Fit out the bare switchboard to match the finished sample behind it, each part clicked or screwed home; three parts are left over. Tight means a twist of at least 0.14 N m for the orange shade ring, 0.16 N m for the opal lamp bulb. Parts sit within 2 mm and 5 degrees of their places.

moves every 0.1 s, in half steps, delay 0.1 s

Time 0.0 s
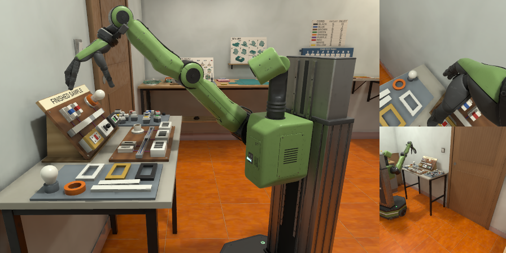C516 R424529459500600500406500466096t515488623i521606624m504606625r487607622e497525495

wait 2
Ri501500500r500489501
Ri502500500m501500500r500458494
Rm502500500r502437467
Rm502500500r503451448
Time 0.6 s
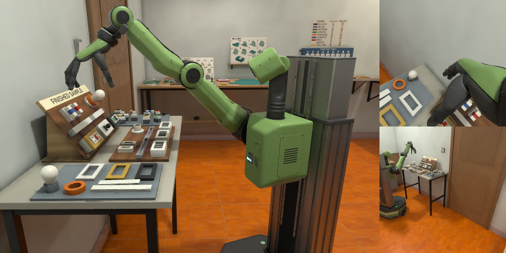C516 R424529459500600500406500466096t515488623i523605624m505606625r487575619e497525495

Ri501500500r502480459
Rr501497481
Rr500499493
Rr500500495
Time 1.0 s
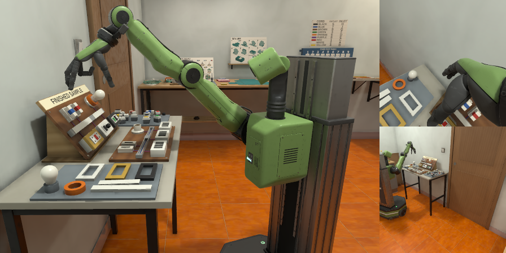C516 R424529459500600500406500466096t515488623i524605624m506606625r490540571e497525495

R500498500
R500492500e500492500
R500484500e501480502
R500472500e500472500
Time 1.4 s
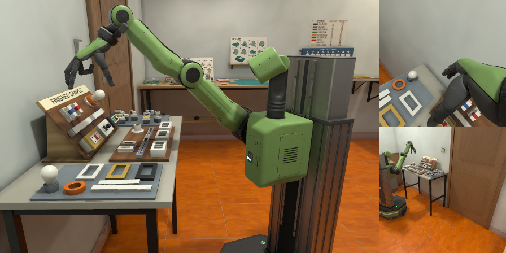C516 R424528460500600500406500466096t515488623i524605624m506606625r490540567e497525495

R500466500e500466500
R500460500e497466499
R500452500e494466499
R499444498e497460499
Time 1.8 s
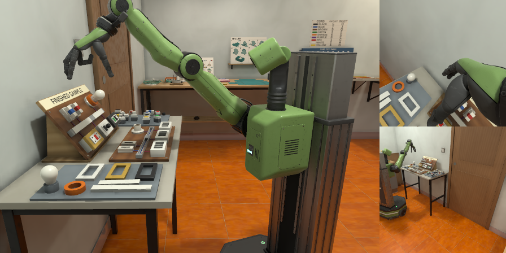C516 R424520460500600500406500466096t515488623i524605624m506606625r490540567e497518495

R499448498e500456500
R499452498e500456500
R499456498e500456500
R497454499e500456500
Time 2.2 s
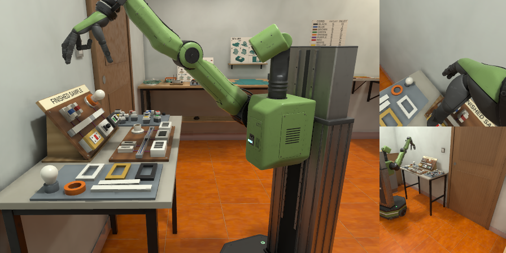C516 R424509460499600499406499466096t515488623i524605624m506606625r490540567e496508495

R497452499e500456500
R499452498e500456500
R499454498e502454499
R499454498e503456501
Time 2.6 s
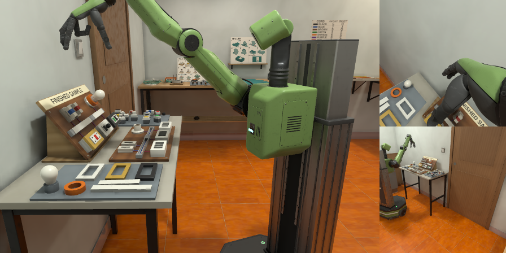C516 R424499460499600499406499466096t515488623i524605624m506606625r490540567e496499495

R497452499e500456500
R497452499e500456500
R497454499e501456502
R499454498e503454501
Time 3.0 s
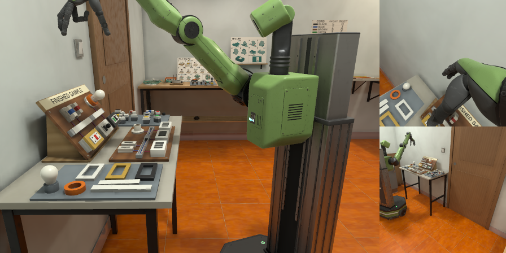C516 R424489460499600499406499466096t515488623i524605624m506606625r490540567e496489495

R499450498e503454501
R499450498e500456500
R499456498e500456500
R497456499e500456500
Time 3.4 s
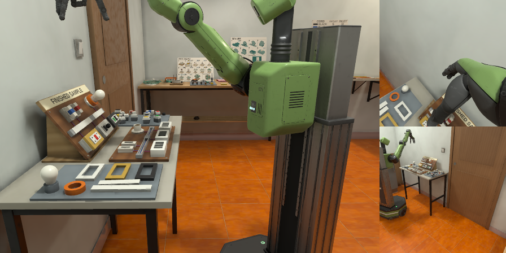C516 R424479460499600499406499466096t515488623i524605624m506606625r490540567e496478495

R497450499e501456502
R499452498e500456500
R499454498e500456500
R499454498e500456500
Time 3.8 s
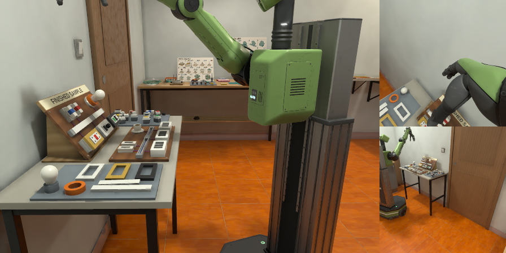C516 R424469460499600499406499466096t515488623i524605624m506606625r490540567e496468495

R497454499e501454502
R497458499e503454501
R499466498e507450503
R499476498e506464501
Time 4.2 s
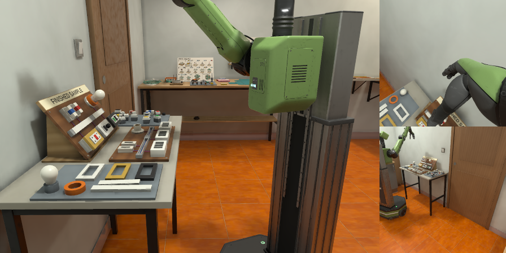C516 R423460460500600500406499466096t515488623i524605624m506606625r490540567e496458495

R502486499e503482501
R500494500e501494502
Re500498500
hold
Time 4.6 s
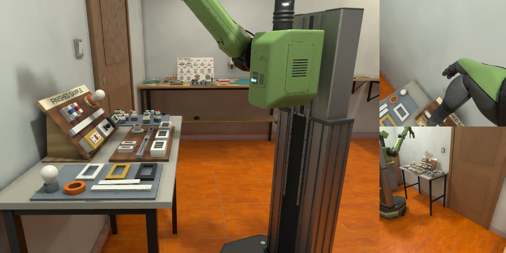C516 R423457459500600500406500466096t515488623i524605624m506606625r490540567e497453495

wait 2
R501492502e500492500
R501482502e500484500
R500474500e500474500
R502468499e500466500
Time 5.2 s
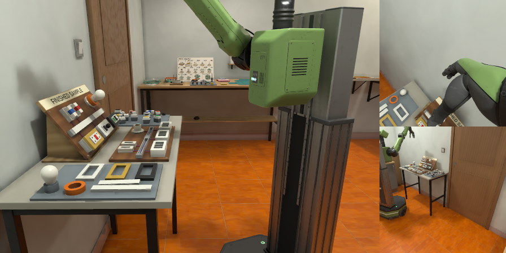C516 R423455460500600500406500466096t515488623i524605624m506606625r490540567e497452495

R501460497e496466498
R499450498e494464499
R500446500e497460499
R500446500e500456500
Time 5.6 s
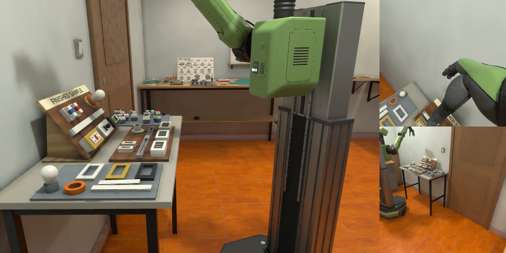C516 R424447459500600500406500466096t515488623i524605624m506606625r490540567e496444495

R499450498e500456500
R497454499e500456500
R497452499e501456502
R497452499e501454502
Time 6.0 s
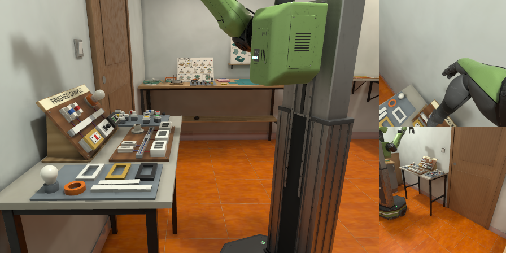C516 R424436460499600499406499466096t515488623i524605624m506606625r490540567e496434495

R499452498e502454499
R499454498e500456500
R499454498e500456500
R499452498e500456500
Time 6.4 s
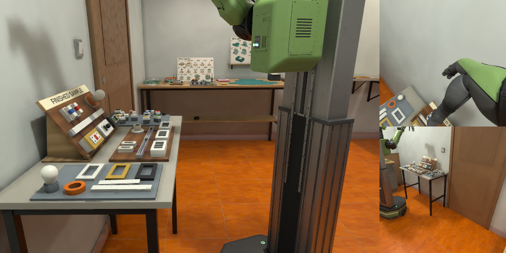C516 R424426460499600499406499466096t515488623i524605624m506606625r490540567e496424495

R499452498e500456500
R499454498e501456502
R497454499e501454502
R497454499e501454502
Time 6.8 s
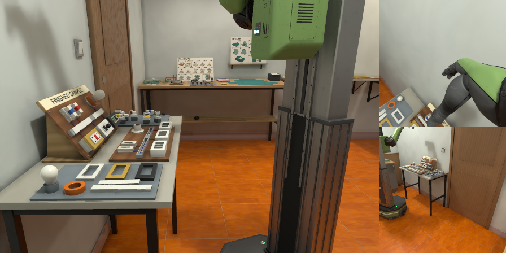C516 R424416460499600499406499466096t515488623i524605624m506606625r490540567e496414495

R499452498e500456500
R499452498e500456500
R499452498e500456500
R499454498e501456502
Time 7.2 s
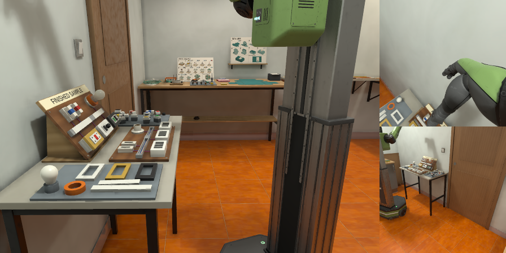C516 R424406460499600499406499466096t515488623i524605624m506606625r490540567e496404495

R497452499e501454502
R497452499e501454502
R499454498e500456500
R499456498e500456500
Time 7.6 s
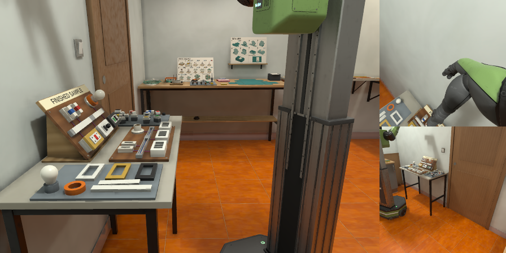C516 R424396460499600499406499466096t515488623i524605624m506606625r490540567e496394495

R499460498e500456500
R499466498e507450503
R500474500e507462503
R501484502e503480501
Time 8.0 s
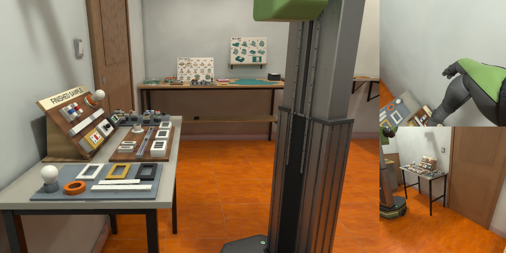C516 R423388459500600500406500466096t515488623i524605624m506606625r490540567e497384495

R500492500e500494500
Re500498500
R500500500
hold
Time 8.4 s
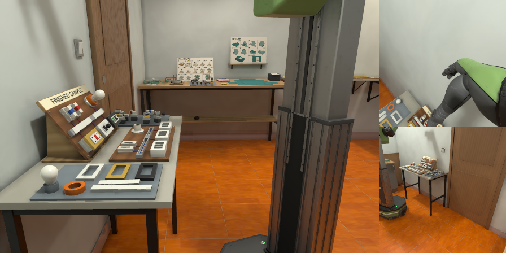C516 R423385459500600500406500466096t515488623i524605624m506606625r490540567e497381495

hold
R487500492495500506500t500503501i500494501m500497500e466544489
R472502483489502512500t500511501i500485501m500488500e449570482
R463510482489502515500t500512501i500486500m500488500
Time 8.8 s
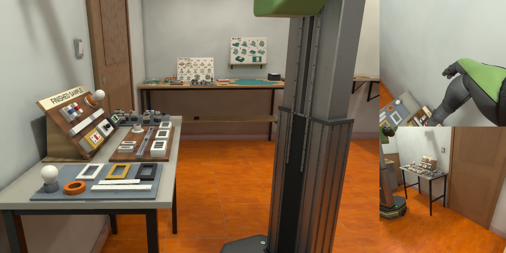C516 R423385459498600499406498466096t515488623i524603625m506606625r490540567e495384495

R465510480490502514500t500512500i500489500m500488500
R470512481487502516500t500511500i500488500m500488500
R477514484483502521500t500513500i500487500m500488500
R478522486481504522500t500513500i500488500m500488500
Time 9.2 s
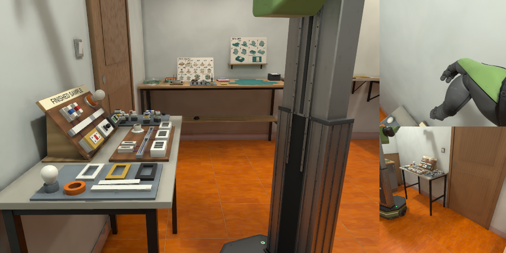C516 R414387454486599490406484469068t515504624i524585626m506589625r490540567e486398491

R483534490479506519500t500511500i500495500m500488500
R492546496475508517500t500510500i500495500m500490500
R499560503470510513500t500502500i500496500m500495500
R508586512463518503500t500503500m500497500
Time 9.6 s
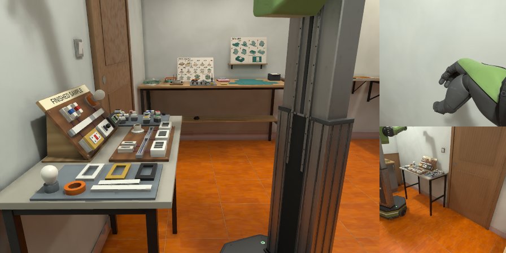C516 R410394452471592475409465477040t515519624i524574625m506574625r490540567e478421488

R512610521457524493500t500504499i500497499m500497499r500500499
R515622529455528484500t500503500i500499500m500499500
R516626535458528481500t500507499i500496500m500496499
R519624538461530478500t501515497i499493499m500493498r500500497
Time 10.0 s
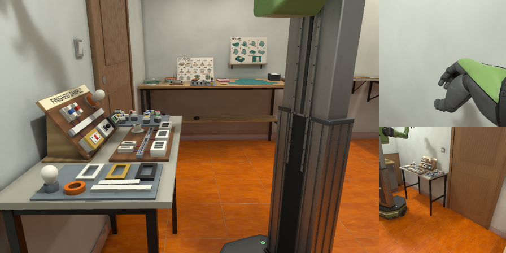C516 R413416455467582453407464503032t515523624i524570625m506570625r490540566e477453490

R519622542463530474500t500499500i500501500m500501500r500500501
R520620544468530474500r500500501
R521618549472532473500
R523616552474532472500
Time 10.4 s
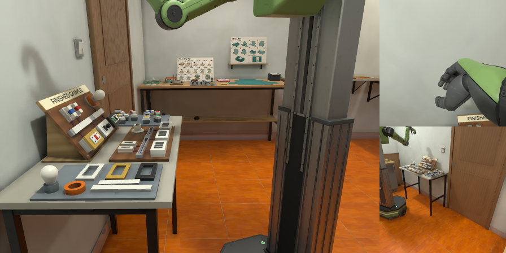C516 R417443464468572439406485532027t515526624i523569625m506569625r490540566e484479497

R524614554476534473500i500501500
R526612555479534473500
R527610557482534474500
R529610560485536474500
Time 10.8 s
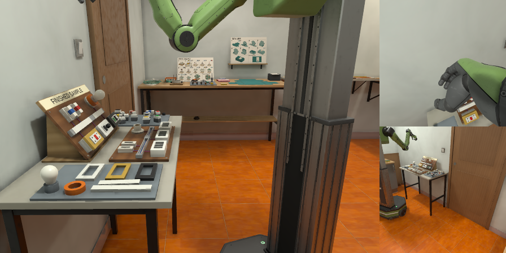C516 R422468475465567434417512555032t515523624i524571625m506571625r490540566e495497508

R533608562486536473500
R536604563489536473500
R536604563490536475500
R538602563493538476500
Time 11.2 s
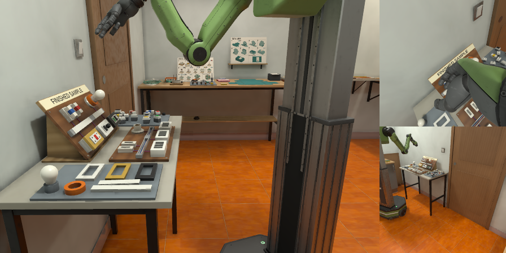C516 R429491488461567437440533573032t515523624i524571625m506571625r490540566e506508521

R542600566495538475500
R545596566496538476500
R548596564499538477500
R551594564500538476500
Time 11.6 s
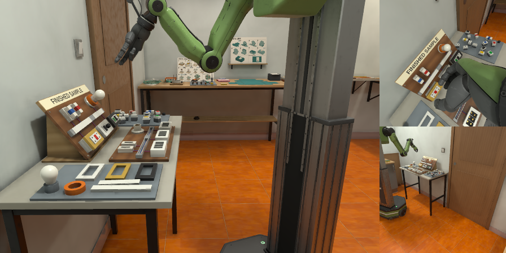C516 R438514503456571446470545584032t515523624i524571625m506571625r490540566e519515533

R554592565501538477500
R557590563503538479500
R560590563504540478500
R562588562506540477500
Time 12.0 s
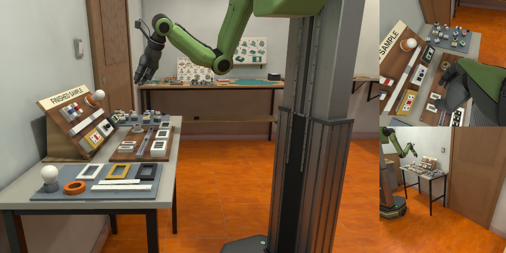C516 R450534517455579459503547588032t515523624i524571625m506571625r490540566e531517542

R566586561509540477500
R569584559509540477500
R572582555510540479500
R568576550510538479500
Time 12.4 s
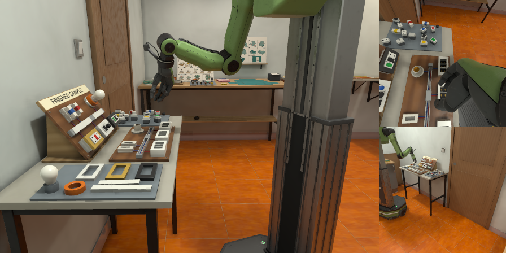C516 R464554531459588477537539584032t515523624i524571625m506571625r490540566e540518548

R565568545511534480500
R558558538512530482500
R549546529510524486500
R527524515506514491500
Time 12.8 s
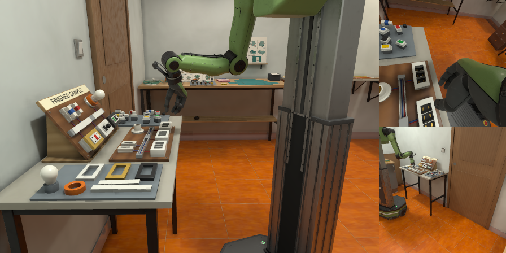C516 R479569542468595494563526574032t515523624i524571625m506571625r490540566e547518550

hold
hold
hold
hold
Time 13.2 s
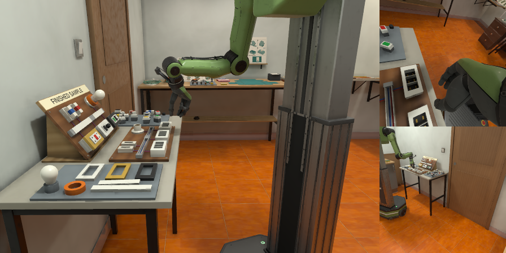C516 R482573544472596498568521570032t515523624i524571625m506571625r490540566e547518550

B500500502
B500500511
B500500526
R499500498 B500500543
B500500557
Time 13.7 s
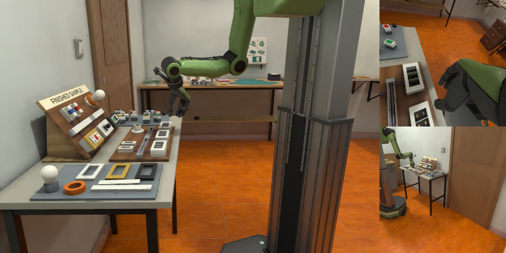C516 R481573540472596497565521572032t515523624i524571625m506571625r490540566e545518548

R499500496500498500500 B500500565
B500500566
B500500564
B500500556
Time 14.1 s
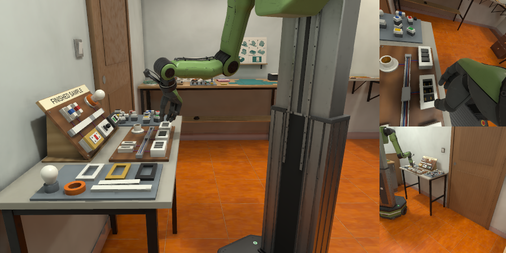C516 R473573519473596492550522584032t515523624i524571625m506571625r490540566e535518540

B500500543
B500500527
R499500503 B500500512
B503500509
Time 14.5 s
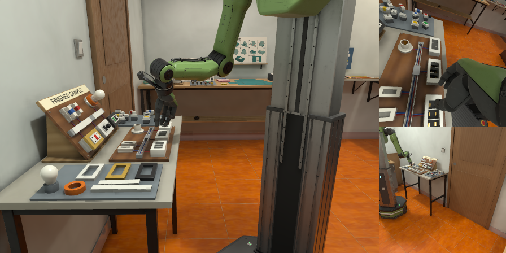C516 R470573504474596488539521590032t515523624i524571625m506571625r490540566e528518532

R501500502 B507500519
B511500535
B514501549
R498500494 B517501559
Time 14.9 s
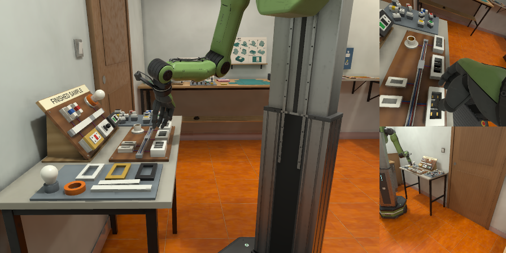C516 R467572496475596486533522592032t515523624i524571625m506571625r490540566e524518528

B520501566
B521501570
B522502573
B522502573
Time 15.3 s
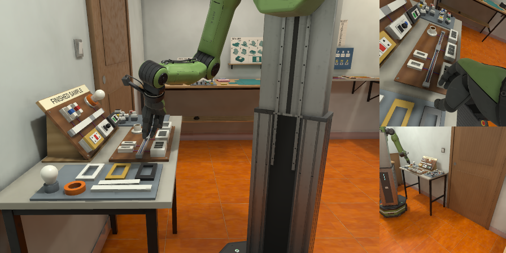C516 R462573467478596482515522597032t515523624i524571625m506571625r490540566e512518509

R501500497 B521501568
B518501560
B516501552
B513501541
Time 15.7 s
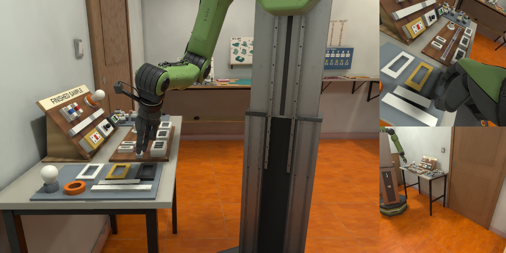C516 R463573434482596478494521598032t515523624i524571625m506571625r490540566e503518486

R502500503 B508500527
B504500513
R501498504
hold
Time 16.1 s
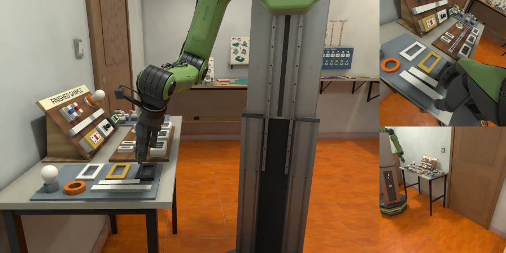C516 R466573421484596477486521597032t515523624i524571625m506571625r490540566e501518476

hold
hold
hold
R508500504
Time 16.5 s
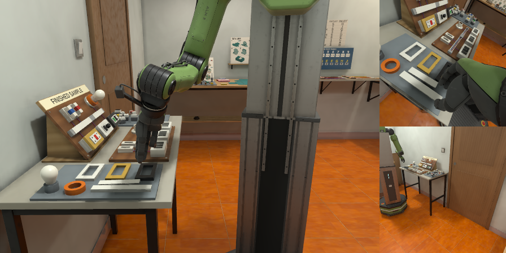C516 R465572422484596476485521597032t515523624i524571625m506571625r490540566e501518477

R513500508499498498500
R510500508
hold
hold
